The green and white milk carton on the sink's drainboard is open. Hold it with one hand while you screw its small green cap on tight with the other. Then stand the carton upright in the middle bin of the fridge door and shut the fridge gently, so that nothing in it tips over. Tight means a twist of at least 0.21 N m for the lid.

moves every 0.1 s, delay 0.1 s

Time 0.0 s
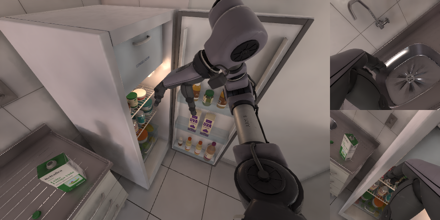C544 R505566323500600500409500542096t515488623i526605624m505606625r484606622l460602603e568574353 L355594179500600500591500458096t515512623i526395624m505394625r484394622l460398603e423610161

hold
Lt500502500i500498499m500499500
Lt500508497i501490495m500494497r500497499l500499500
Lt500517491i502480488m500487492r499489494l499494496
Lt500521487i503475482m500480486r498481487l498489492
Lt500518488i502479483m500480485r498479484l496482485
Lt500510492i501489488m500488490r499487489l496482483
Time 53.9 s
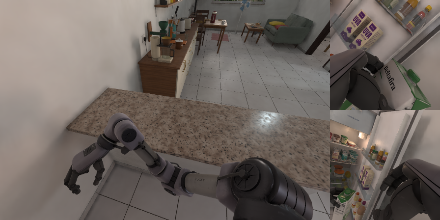C544 R433618284484587453423459451036t515521625i523573625m505572625r489540566l473538559e508646296 L407689211435511575575502566083t515505625i525407625m505407626r485406622l463412609e526657163

L464487463500475500500i504517501m499509500r494504501l496500500
L461480463500478499500i504518500m499509499r494505501l496501500
L460473465500481499500i504518500m499509499r494505501l496501500
L461469467500483500500i504518500m499509499r494504500l496501500
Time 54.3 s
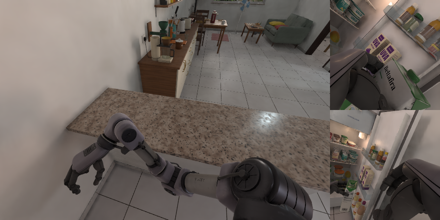C544 R433618284484587453423459452036t515521625i523573625m505572625r489540566l473538559e508646296 L391683195413512548548501588083t514505625i525407625m505406626r485405622l463411609e513659158

L466469472500485501500i504517501m499509500r494504500l496501500
L474473478500488500500i504517501m499509500r494504500l495501500
L483480485500491500500i504517501m499509500r494504500l495501500
L488485489500493501500i503518501m499509500r494504501l495500500
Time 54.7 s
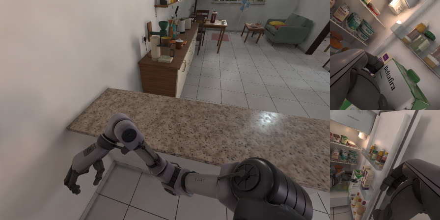C544 R433618284484587453423459452036t515521625i523573625m505572625r489540566l473538559e508646296 L378672183405512530531501595083t515505625i525407625m505406626r485405622l463412609e502660154

L493491494i503518500m499509499r494505501l495500500
L497495498i503518500m499509499r494505501l495500500
L499498499i504518500m499509499r494504500l495501500
Li504517501m499509500r494503500l495501500
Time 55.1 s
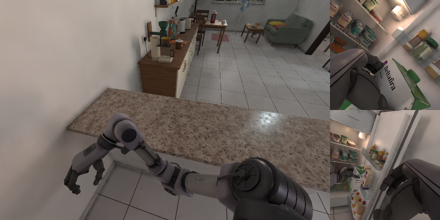C544 R433618284484587453423459451036t515521625i523573625m505572625r489540566l473538559e508646296 L375668180404512524525501597083t515505625i525407625m505406626r485405622l463411609e498659154

Li504517501m499509500r494503500l495502500
Li504517501m499509500r494504500l495502500
L498499501i504518501m499509500r494505501l495501500
L490498503500499500500i504518501m499509500r494505501l495501500
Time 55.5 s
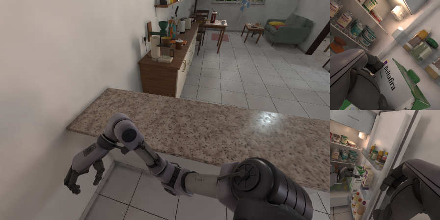C544 R433618284484587453423459451036t515521625i523573625m505572625r489540566l473538559e508646296 L375668180404512524525501597084t514505625i525407625m505406626r485405622l463411609e498659154

L481498505i504518501m499509500r494505501l495501500
L471498508t504471502i504518500m499509499r494504500l495502500
L465498510i504518500m499509499r494504500l495501500
L463498510500499501500i504518500m499509499r494504500l495501500
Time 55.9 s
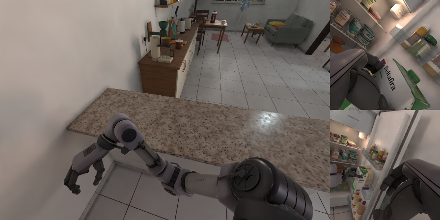C544 R433618284484587453423459451036t515521625i523573625m505572625r489540566l473538559e508646296 L367668182404512524524501597084t514505625i525407626m505406626r485405622l463410608e491659157

L463498510i504517501m499509500r494504500l495501500
L463499511i504517501m499509500r494504501l495502500
L463499510500499500500i504517501m499509500r494505501l495502501
L466501509i504518501m499509500r494505501l495502501
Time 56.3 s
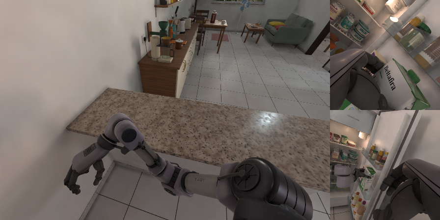C544 R433618284484587453423459451036t515521625i523573625m505572625r489540566l473538559e508646296 L349668187403511523523501597084t515505625i525407625m505406626r485405622l463410608e472655168

L471506508i504518501m499509500r494504500l495502501
L483518505t504471502i504518500m499509499r494504500l495503500
L496529501i504518500m499509499r494504500l495502500
L502532499i504518500m499509499r494504501l495502500
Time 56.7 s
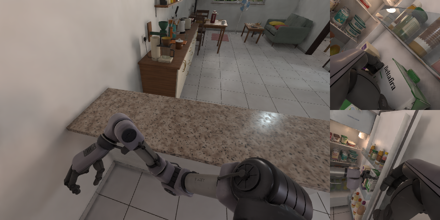C544 R433618284484587453423459451036t515521625i523573625m505572625r489540566l473538559e508646296 L339672190403511522522501597084t515505625i525407626m505406626r485405622l463411609e464652173

L502528499i504518501m499509500r494504501l495501500
L500520500i504517501m499509500r494504501l495501500
L500516500i504517501m499509500r494504500l495501500
L500511500i504518501m499509500r494503500l495502500
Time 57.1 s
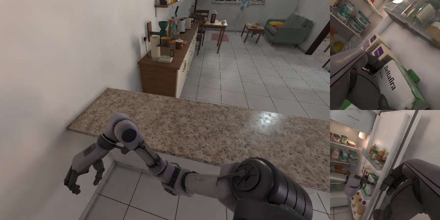C544 R433618284484587453423459451036t515521625i523573625m505572625r489540566l473538559e508646296 L339685190403511522523501597084t515505625i525407625m505406626r485405622l463410608e460649178

L500507499i504518501m499509500r494503500l496502501
L499503500i504518501m499509500r494504500l496502501
L500503500t502471502i504518500m499509499r494504500l496502500
Li504518500m499509499r494504501l496503501
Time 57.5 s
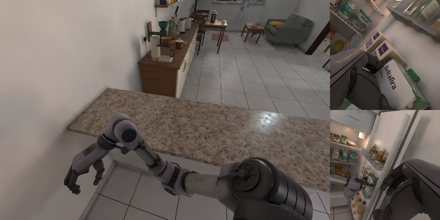C544 R433618284484587453423459451036t515521625i523573625m505572625r489540566l473538559e508646296 L339687190403511522522501597084t517505625i525406625m505406626r485406622l463410609e459649180

Lt501471502i504518500m499509499r494505501l495502500
Li504518501m499509500r494505501l495501500
Lt500471502i504518501m499509500r494503500l495501500
L500499500500500500500i504518501m499509500r494503500l495501500
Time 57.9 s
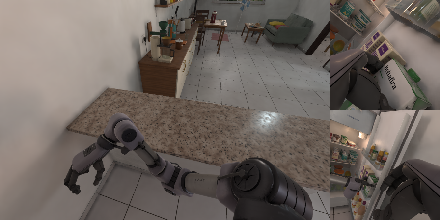C544 R433618284484587453423459451036t515521625i523573625m505572625r489540566l473538559e508646296 L339687190403511522522502597083t517505625i525407625m505407626r485406622l463412609e459648180

Li504518501m499509500r494503500l495501500
Lt500471502i504518500r494504500l495501500
Li504518500r494504500l495501500
L500499500i504518500m499509499r494504500l495501500
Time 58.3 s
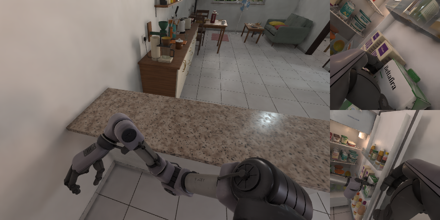C544 R433618284484587453423459451036t515521625i523573625m505572625r489540566l473538559e508646296 L339687190403511522522502597083t516505625i525407625m505407626r485406622l463412609e459649179

Li504518500m499509499r494504501l495501500
Lt500471502i504518501r494505501l495501500
Li504517501r494505501l495501500
L499500500t500474502i502516501m499508500r497503500l496500500
